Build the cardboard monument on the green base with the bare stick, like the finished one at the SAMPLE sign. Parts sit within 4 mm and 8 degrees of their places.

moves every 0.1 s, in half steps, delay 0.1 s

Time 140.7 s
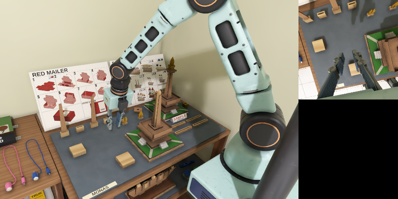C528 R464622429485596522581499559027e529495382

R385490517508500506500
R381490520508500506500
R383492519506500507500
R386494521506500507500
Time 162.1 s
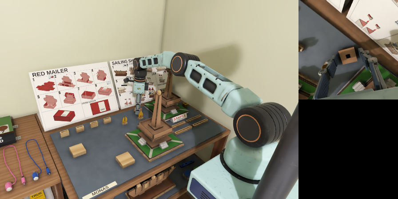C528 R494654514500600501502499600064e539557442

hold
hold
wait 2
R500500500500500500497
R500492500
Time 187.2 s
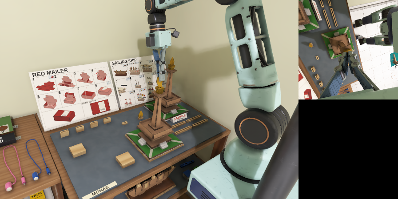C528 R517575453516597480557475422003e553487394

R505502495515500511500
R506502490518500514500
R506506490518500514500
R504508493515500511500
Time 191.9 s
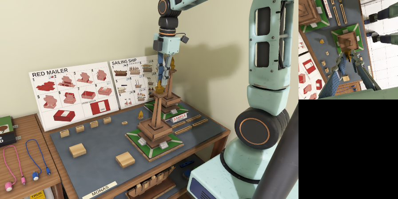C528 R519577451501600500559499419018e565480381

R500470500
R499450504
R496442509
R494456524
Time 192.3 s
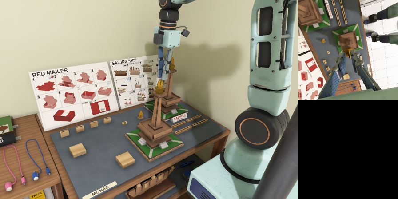C528 R518568452501600500559499419018e566479379

R491486539
R484530558500500500500
R480568569
R479594573502500500500
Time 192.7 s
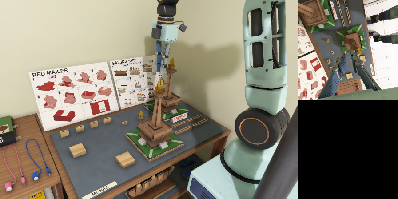C528 R515572463501600499559499419018e559483389

R479604573
R479610571
R478610569
R476610566
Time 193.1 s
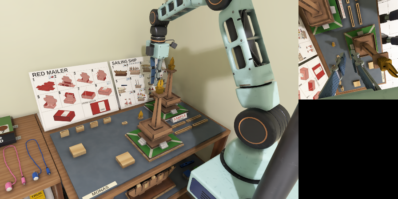C528 R511596478502600499559498419018e548494405

R476612566
R471614565
R470614561
R474606550
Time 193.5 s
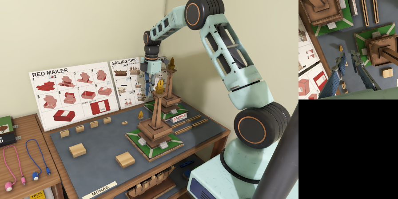C528 R505620492502600499559498419018e539511421

R477594541
R485570529
R492550517
R496526507
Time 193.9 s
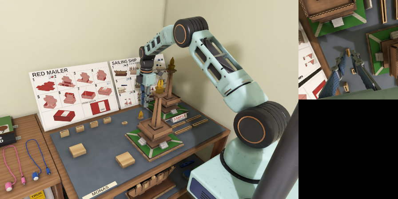C528 R502636498501600500559499419018e535524428

hold
hold
hold
hold
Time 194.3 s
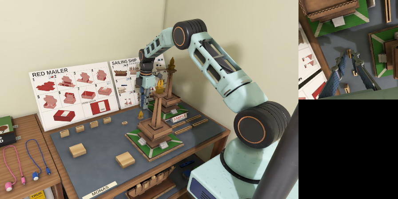C528 R502637499501600500559500419018e535525428

R500520500
R500538500
R500548500
R500542500
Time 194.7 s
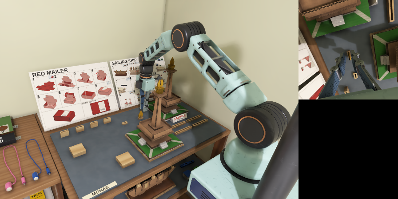C528 R502644499501600500559500419018e534529430

R500534500
R500524500
R500514500
R500506500
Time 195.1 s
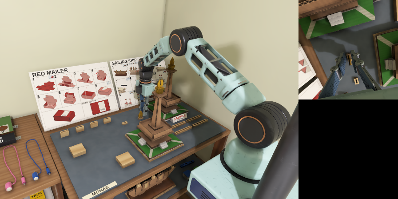C528 R502650499501600500559500419018e534532431

hold
hold
hold
R500500500500500500482
hold
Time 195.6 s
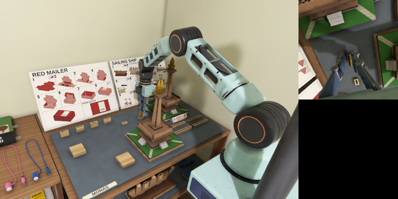C528 R502650498501600500559500419015e534532431

hold
hold
hold
hold
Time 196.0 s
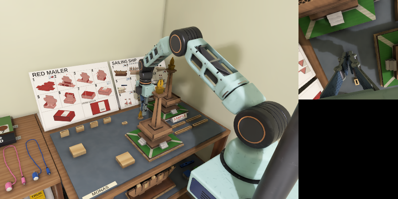C528 R502650498501600500559500419003e534532431

R500494500
R500482500
R500462498500496500500
R500440492500486500500
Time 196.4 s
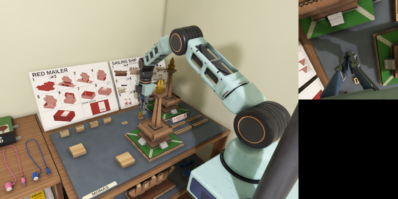C528 R502646498501600500560500420003e534529430

R502420483500474500500
R502400475500462500500
R503390470500454498500
R504388468498448499500
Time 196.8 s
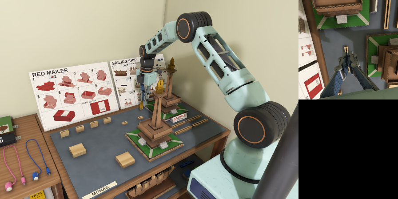C528 R502626494501600502579500438003e539515423

R503390464498444499500
R507394461498444499500
R508402459498446500500
R510406458498446500500
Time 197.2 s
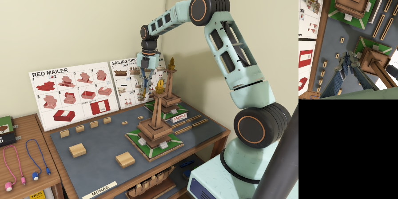C528 R503603485500600501597500475003e546501414

R515406453500444498500
R515412447500446498500
R518414440498446499500
R523412434498446499500
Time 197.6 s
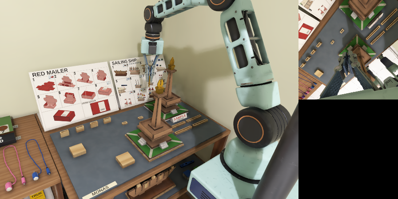C528 R507582474500600502598500517003e555490402

R526416431498448500500
R526422431498454500500
R523438436498464499500
R520460448498474499500
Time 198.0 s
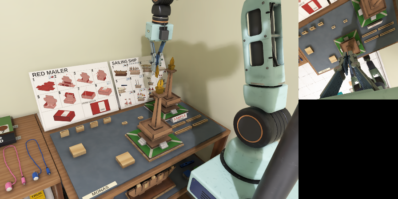C528 R512565459499600502587500550003e565482388

R515484461498482499500
R509504477498490500500
R503514489500494500500
R501510496
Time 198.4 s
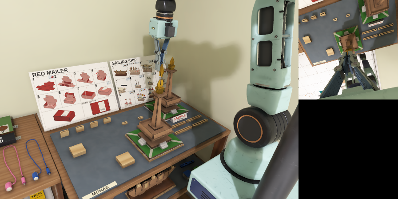C528 R514565453500600501581500558003e567480383

hold
hold
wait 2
R500504500
R500508500
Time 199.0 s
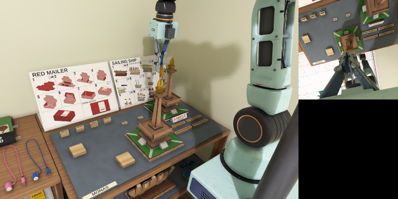C528 R514565453500600501581500558003e567480383

R500510500
R500510500
R500510500
R500510500
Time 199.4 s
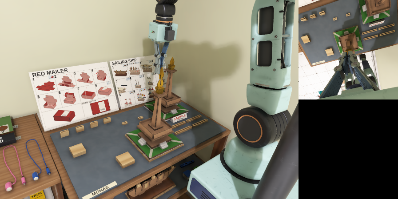C528 R514567453500600501581500558003e567480383

R500510500
R500512500
R500512500
R500510500
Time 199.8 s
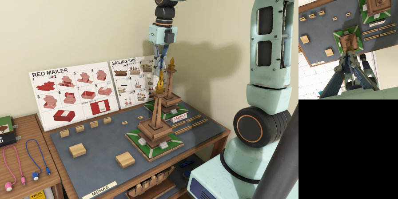C528 R514570453500600501581500558003e567480383

R500510500
R500510500
R500510500
R500510500
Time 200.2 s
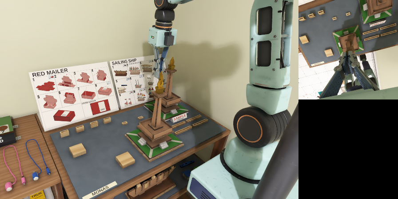C528 R514572453500600501581500558003e567480384

R500512500499500502500
R502512501495500505500
R502510501492500510500
R503510503491500513500
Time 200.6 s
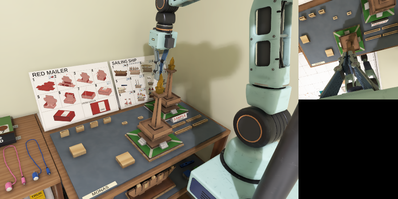C528 R514574453496600498581505558003e567480385

R505508503491500513500
R502506501
hold
R500502502
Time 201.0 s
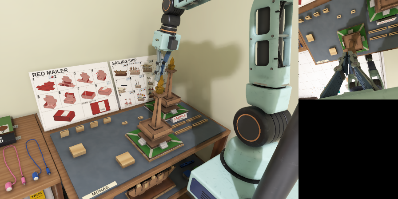C528 R515576454490599494581512558003e568481386

R502500501
hold
R500500498
hold
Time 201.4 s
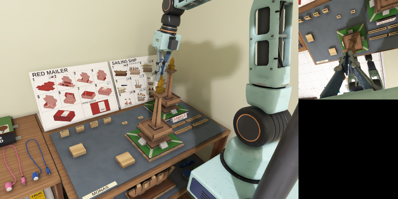C528 R515576454490599494581512558003e568481386

R500502502
R500502502503500495500
R498502499506500490500
R493504496509500487500
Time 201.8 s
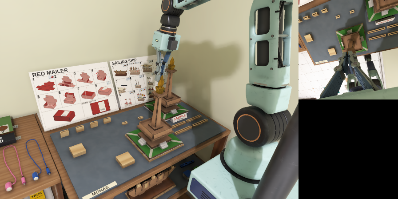C528 R515576454494600496581508558003e567481386

R495506495510500489500
R497506497506500492500
R498506499503500495500
R498508500
